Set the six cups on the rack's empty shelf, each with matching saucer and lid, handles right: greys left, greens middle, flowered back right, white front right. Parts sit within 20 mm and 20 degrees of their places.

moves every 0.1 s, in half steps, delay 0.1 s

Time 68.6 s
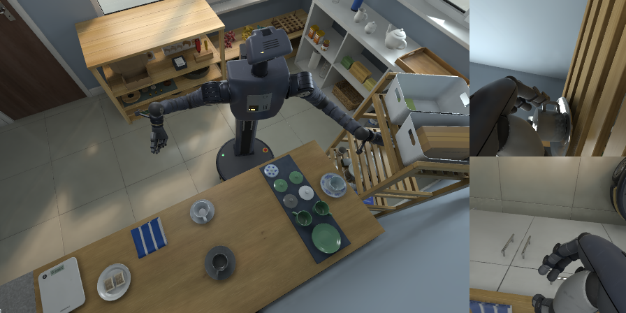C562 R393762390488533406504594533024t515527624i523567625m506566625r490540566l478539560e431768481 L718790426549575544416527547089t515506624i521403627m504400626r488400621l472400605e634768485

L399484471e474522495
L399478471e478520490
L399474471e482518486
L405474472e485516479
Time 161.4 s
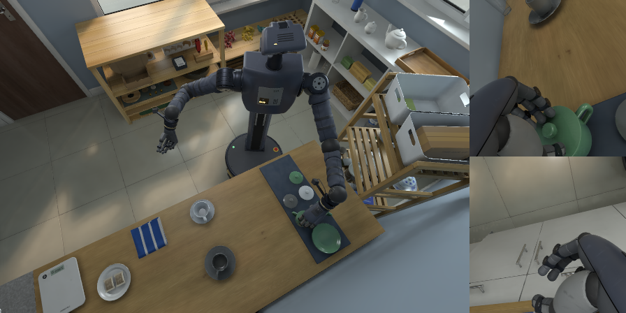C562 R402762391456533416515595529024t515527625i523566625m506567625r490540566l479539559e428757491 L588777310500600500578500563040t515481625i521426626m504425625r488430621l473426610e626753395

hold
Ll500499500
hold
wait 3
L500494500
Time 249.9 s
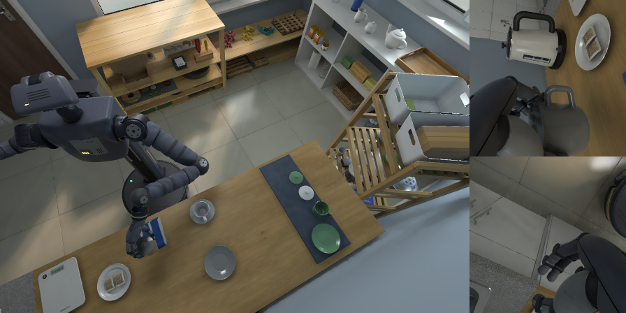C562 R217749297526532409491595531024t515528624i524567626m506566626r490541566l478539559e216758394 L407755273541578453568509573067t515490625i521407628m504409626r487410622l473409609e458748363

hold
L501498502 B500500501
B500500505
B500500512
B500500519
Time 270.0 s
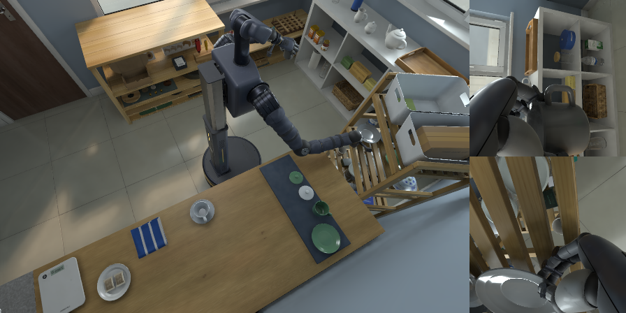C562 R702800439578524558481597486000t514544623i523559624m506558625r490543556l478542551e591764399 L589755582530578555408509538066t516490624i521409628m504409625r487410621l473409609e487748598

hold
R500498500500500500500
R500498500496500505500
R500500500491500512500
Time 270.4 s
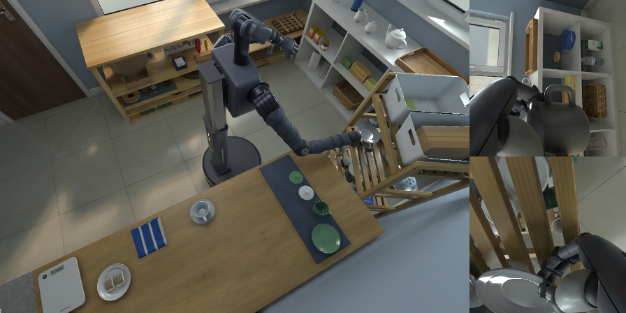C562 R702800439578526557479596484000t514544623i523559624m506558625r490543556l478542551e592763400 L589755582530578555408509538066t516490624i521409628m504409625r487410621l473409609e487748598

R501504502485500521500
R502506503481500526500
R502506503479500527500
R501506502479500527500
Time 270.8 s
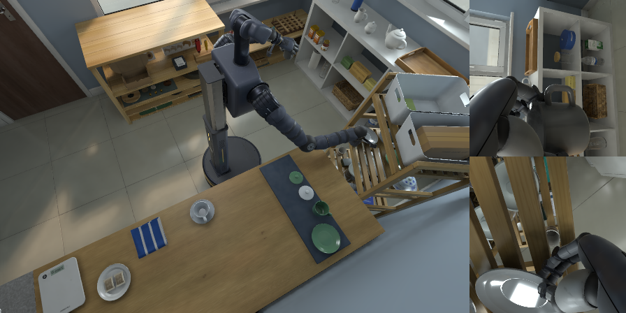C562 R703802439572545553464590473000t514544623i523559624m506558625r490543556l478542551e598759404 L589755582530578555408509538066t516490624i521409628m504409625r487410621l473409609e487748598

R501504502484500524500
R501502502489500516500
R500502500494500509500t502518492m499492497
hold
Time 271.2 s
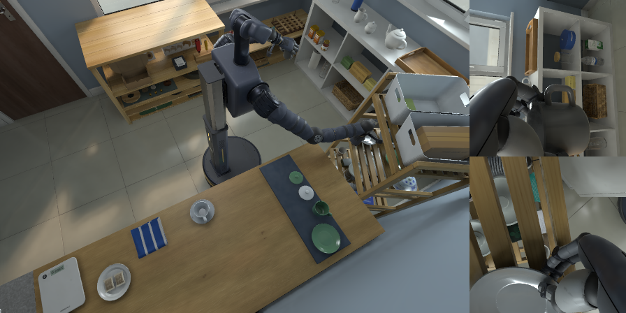C562 R703803439564561547451579464000t515545622i523559624m506559625r490543556l478542551e606751411 L589755582530578555408509538066t516490624i521409628m504409625r487410621l473409609e487748598

hold
Rt502514494i500494498m500494497
Rt501505498i500498499m500498499
Rt500499500i500501500m500501500
Rt500498500i499502500m500502500 Lt497482498r501503500
Rt500497500i500503500m500503500
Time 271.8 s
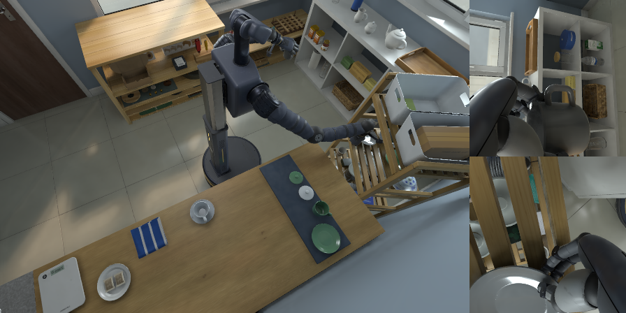C562 R703804439563561547451579464001t515544623i523561625m506559625r490543556l478542551e606750412 L589755582530578555408509538066t516490624i521409628m504409625r487410621l473409609e487748598

Rt500496500i500504500m500504500
Rt500488501i500508500m500507500r500500503l500499504
Rt500488501i500507501m501507500r500499504l500499503
Rt500490501m501506500r500498507l501498506
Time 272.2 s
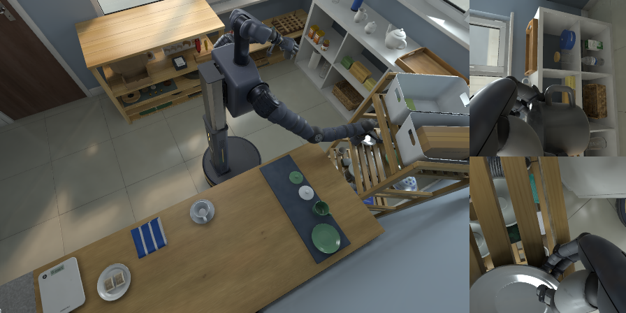C562 R703803439564561547451579464012t515539623i523566625m506565625r490543556l478541552e606750412 L589755582530578555408509538066t515490624i521409628m504409625r488410621l473409609e487748598

Rt500494500i501500500m501505500r500499504l501499503
R499502498498500501500i501497500r500501504l500500503
Ri500496500m500504501r500500502l500500502
Ri500497500r500500502l501499502
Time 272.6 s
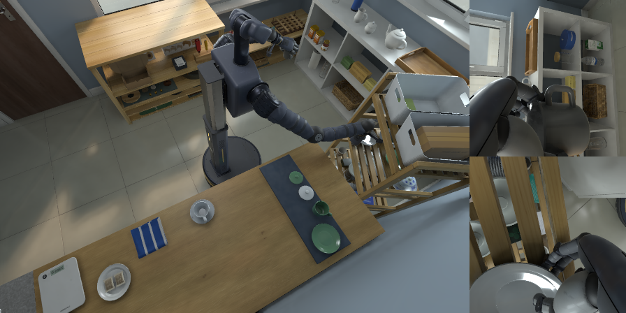C562 R703803440563561547451579463025t515528624i524569625m506567624r490541563l478540557e607750412 L589755582530578555408509538066t515490624i521409628m504409625r488410621l473409609e487748598

Rt500499501l501500501
Ri500498500m500505502r500499501l501500501
Rr500499501l500500501
Rr500499501
R494502494
R488502491i500498499
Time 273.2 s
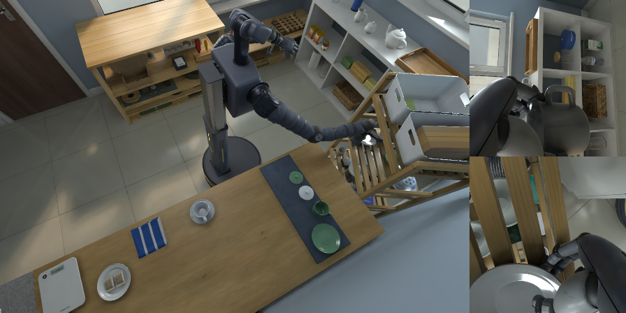C562 R702803439563562547451579463025t514527625i524567626m506568625r490540566l479539560e606750412 L589755582530578555408509538066t515490624i521409628m504409625r488410621l473409609e487748598

R479502485502500499500
R471498480504500495500
R464490473509500488500e450542439
R459478471513500483500 Lt499481498i501501501r500503500
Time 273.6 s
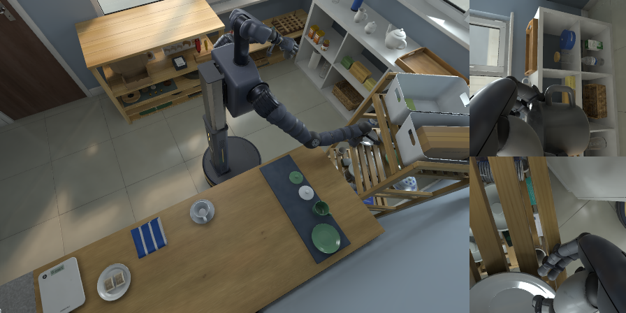C562 R698802436565559548453581465026t514527625i524565625m506570626r490540566l479539560e603754406 L589755582530578555408509538066t515490624i521409628m504409625r488410621l473409609e487748598

R460450480510502486500i500501501
R463424493508502490500m500496500
R457416503506504491500i500501500m500495499
R448418507505506492500m500495499e470504462
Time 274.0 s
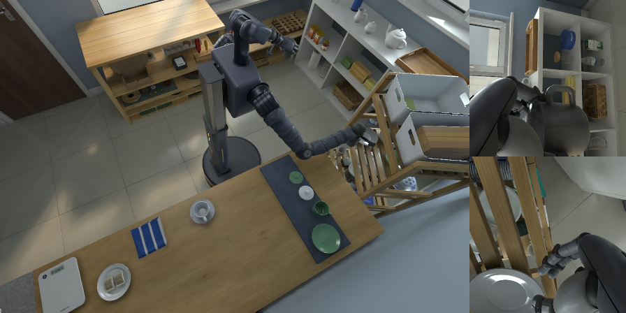C562 R689790433571549550460587472026t514527625i524566626m506570626r490540566l479539560e592759392 L589755582530578555408509538067t515490624i522408628m504409625r487410621l473409609e487748598

R437428508505508492500
R426438510505508490500
R415452510505508490500
R409462512506508491500
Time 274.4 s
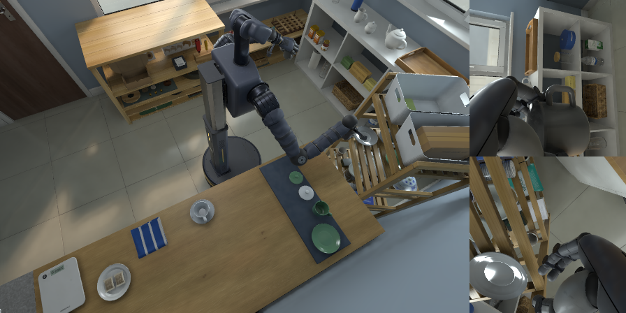C562 R674774435577542547465591477025t514527625i524566625m506567625r490540566l479539560e585760383 L589755582530578555408509538067t515490624i522408628m504409625r487410621l473409609e487748598

R410460514506508491500e450518477
R416454512506508491500e457516484
R433460509505506492500e470510490
R454470505504504495500
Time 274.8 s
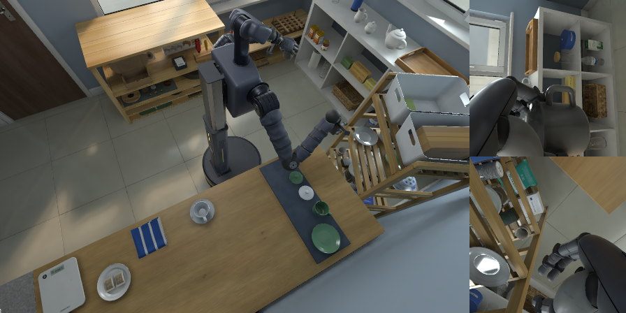C562 R654764437583534544470594483025t514527625i524566625m506567625r490540566l479539560e572764377 L589755582530578555408509538067t515490624i522408628m504409625r487410621l473409609e487748598

R476484503
R494494501
Lt499481498i499503500
hold
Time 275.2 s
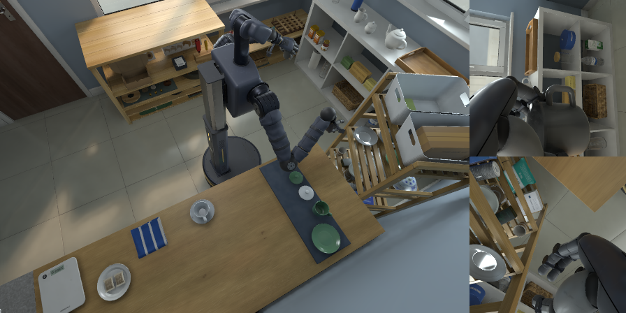C562 R651762438584533544471594485025t514527625i524566625m506567625r490540566l479539560e572764376 L589755582530578555408509538067t515490624i522408628m504409625r487410621l473409609e487748598

hold
hold
B500500498
B500500492
B500500484
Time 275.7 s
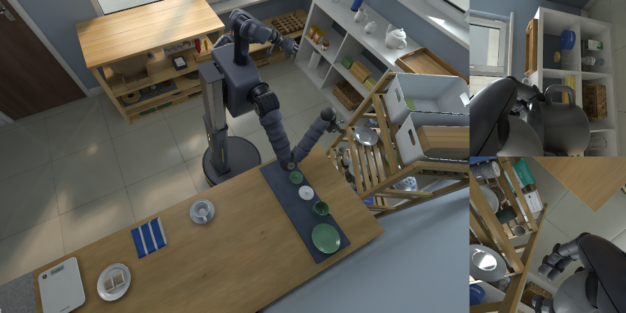C562 R651762437584533543471594485025t514527625i524566625m506567625r490540566l479539560e571764376 L590755582530578555408509538066t516490624i521409628m504409625r487410621l473409609e488748598

B500500475
L501498497 B500500468
R500500496 B500500460
L501498497 B500500453
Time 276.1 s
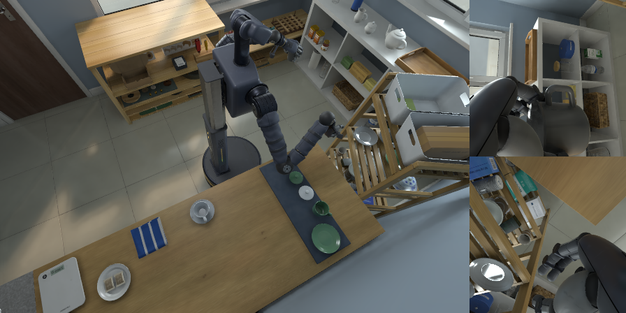C562 R648762427587533538470594487025t514527625i524566625m506567625r490540566l479539560e565764371 L597755575534578552411509544066t516490624i521409628m504409625r487410621l473409609e496748598

B500500447
B501500441
R499500498 L501498497 B501500435
B500500431
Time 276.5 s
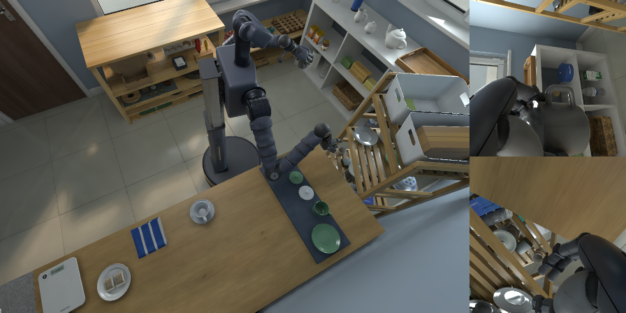C562 R640762402592533523468594492025t514527625i524566625m506567625r490540566l479539560e548764361 L613755557542578546419509558066t516490624i521409628m504409625r487410621l473409609e518748596

B500500427
B500500424
B500500421
R499500498 B500500420
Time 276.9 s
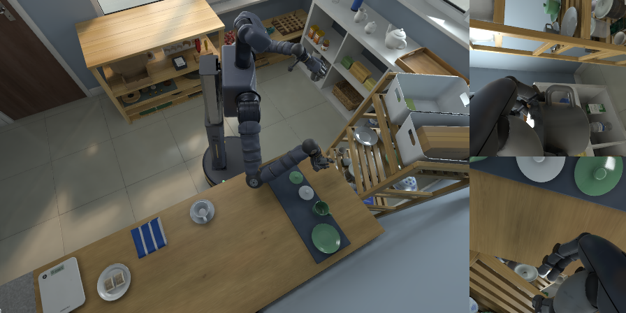C562 R621762372594533502467594499025t514527625i524566625m506567625r490540566l479539560e523764352 L631755528551578536434509575066t516490624i521409628m504409625r487410621l473409609e546749587

B501500419
B501500419
B500500420
B500500423
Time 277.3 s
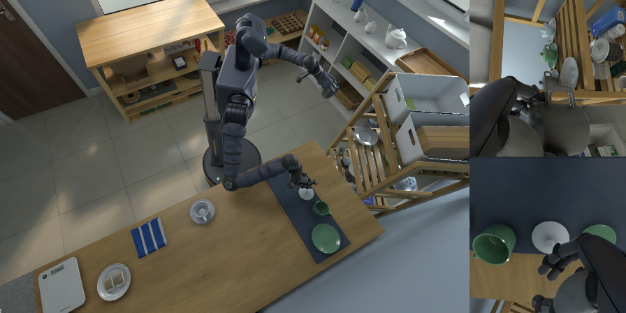C562 R590762340591533476468594508025t514527625i524566625m506567625r490540566l479539560e486764349 L643755488559578520457509590066t516490624i521409628m504409625r487410621l473409609e581749566

B500500425
B500500429
B500500433
B501500438
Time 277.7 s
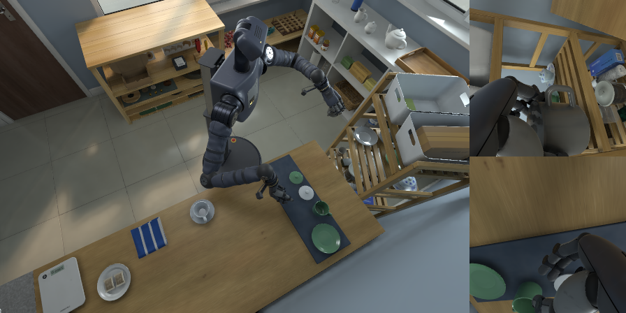C562 R562762324585533458471594515025t514527625i524566625m506567625r490540566l479539560e466764353 L644755458562578508476509597066t516490624i521409628m504409625r487410621l473409609e596749550

B501500443
R501500502 B500500450
L499498503 B500500457
B500500464
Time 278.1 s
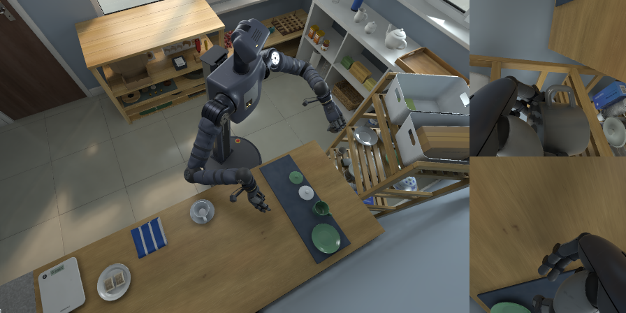C562 R536762314576533444474594520025t514527625i524566625m506567625r490540566l479539560e446764360 L640755432562578497494508599066t516490624i521409628m504409625r487410621l473409609e610749531

R501498502 B500500472
B500500480
B500500488
R503500501 L500498504
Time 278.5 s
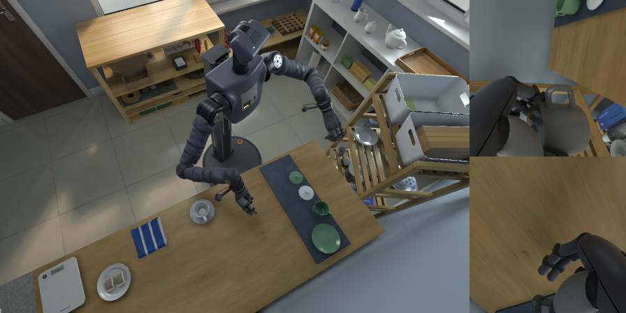C562 R521762311570533437476594522025t514527625i524566625m506567625r490540566l479539560e436764365 L636755419562578491504509600066t516490624i521409628m504409625r487410621l473409609e615748519

hold
hold
hold
hold
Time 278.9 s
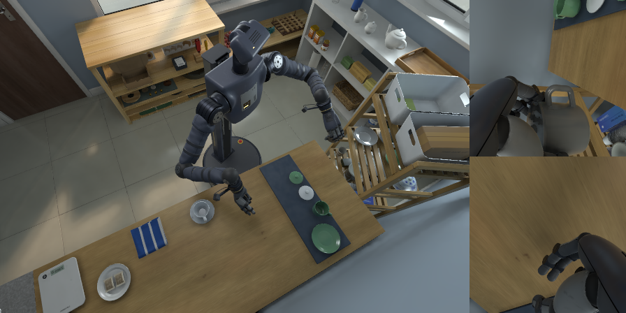C562 R521762311570533436476594522025t514527625i524566625m506567625r490540566l479539560e436764365 L636755419562578491504509600066t516490624i521409628m504409625r487410621l473409609e615748520

L501500502
L515504505500492500500
L532510511500484500500
L550520516500474500500
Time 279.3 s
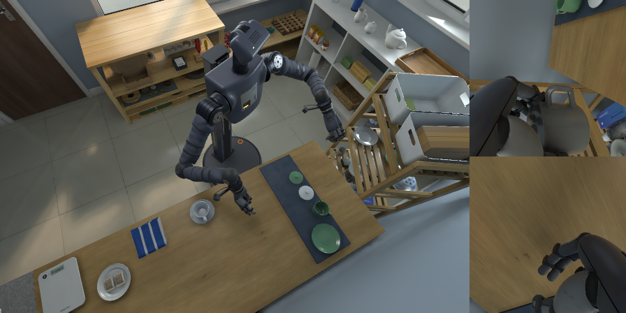C562 R521762311570533436476594522025t514527625i524566625m506567625r490540566l479539560e436764365 L638756420562578493500509600066t516490624i521409628m504409625r487410621l473409609e615748520

L563526522500466500500
L567526524500464500500
L565526525499464498500
L562528528499464498500
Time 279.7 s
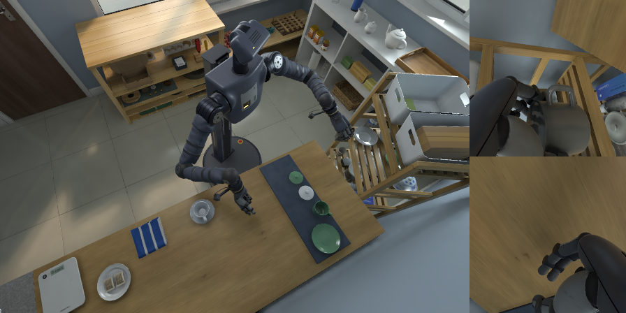C562 R521762311570533436476594522025t514527625i524566625m506567625r490540566l479539560e436764365 L652761425561578509475508596066t516490624i521408628m504409625r487410621l473409609e614751519

L558528530500466500500
L555526532500466500500
L553526533500464500500
L552526534502464499500
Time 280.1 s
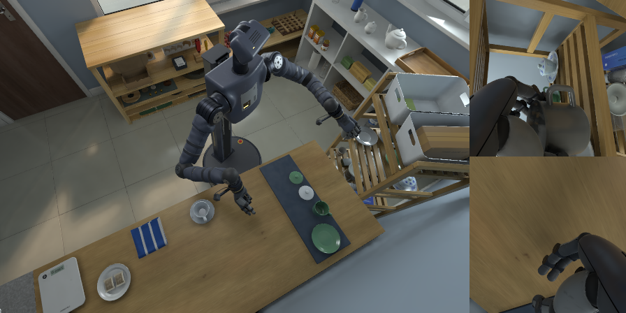C562 R521762311570533436476594522025t514527625i524566625m506567625r490540566l479539560e436764365 L665768433556579525450509586066t516490624i521408628m504409625r487410621l473409609e613753517

L547526534501464497500
L543528535499464498500
L540528534500464500500
L538526535500464500500
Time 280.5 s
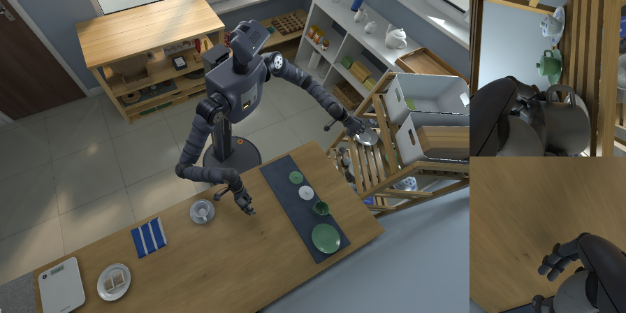C562 R521762311570533436476594522025t514527625i524566625m506567625r490540566l479539560e436764365 L675775441547579540428509568066t516490624i521408628m504409625r487410621l473409609e612756514

L533524534500466500500
L525520529500472500500
L517514520502480499500
L508506509
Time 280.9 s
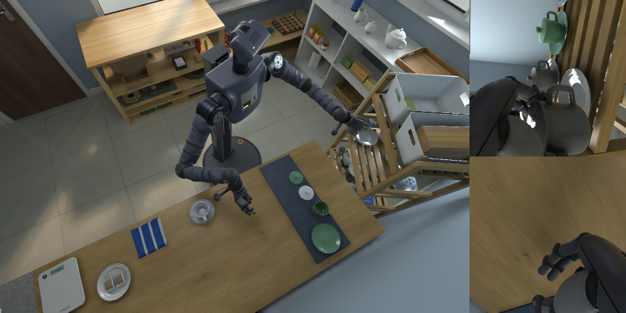C562 R521762311570533436476594522025t514527625i524566625m506567625r490540566l479539560e436764365 L682780448536579550413508549066t516490624i521408628m504409625r487410621l473409609e611758509

L501502502500498500500
hold
hold
L520510497
L543524497
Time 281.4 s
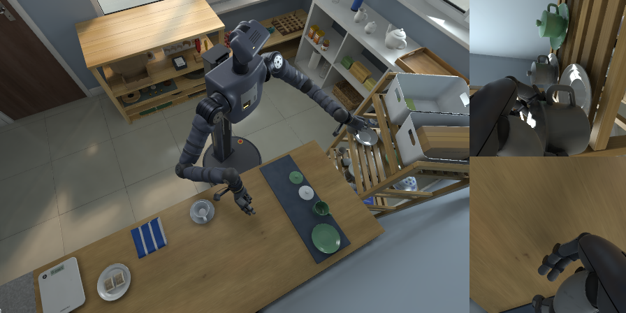C562 R521762311570533436476594522025t514527625i524566625m506567625r490540566l479539560e436764365 L683781449535579551412508547066t516490624i521408628m504409625r487410621l473409609e611758508

L568536496
L584538495499500498500
L590524494
L587508493
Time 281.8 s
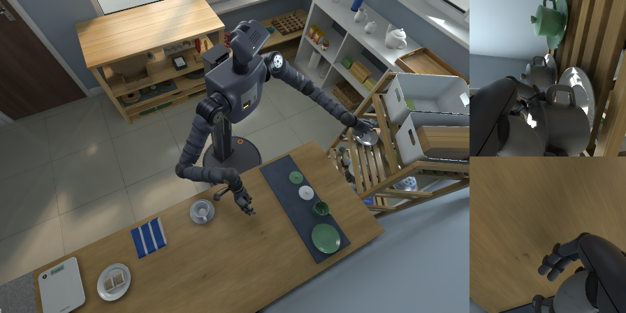C562 R521762311570533436476594522025t514527625i524566625m506567625r490540566l479539560e436764365 L697788448535579551412508547066t516490624i521408628m504409625r487410621l473409609e613757501

L571498493499502498500
L550496497
L525496499
hold
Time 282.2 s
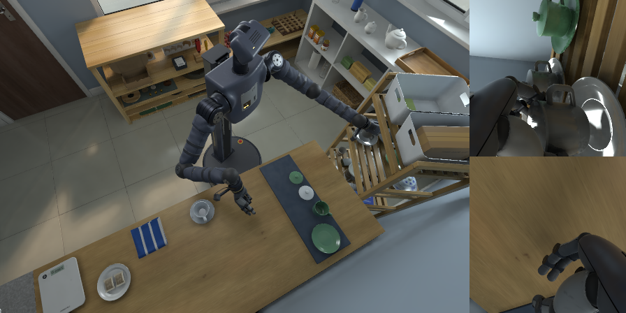C562 R521762311570533436476594522025t514527625i524566625m506567625r490540566l479539560e436764365 L712790447535579551412508547066t516490624i521408628m504409625r487410621l473409609e617751490

L500496500
hold
L500500500
L499508498
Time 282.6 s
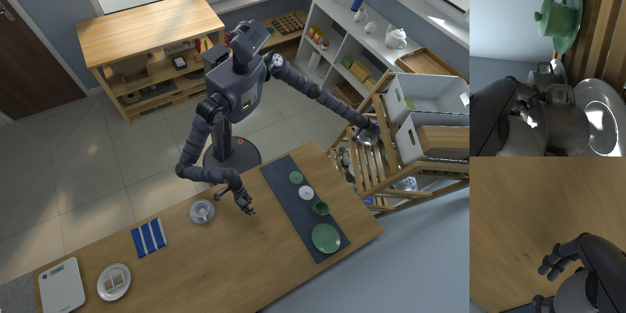C562 R521762311570533436476594522025t514527625i524566625m506567625r490540566l479539560e436764365 L714790447536579551412509548066t516490624i521408628m504409625r487410621l473409609e617751490

L499516498
L500522500
L500526500
L499520498
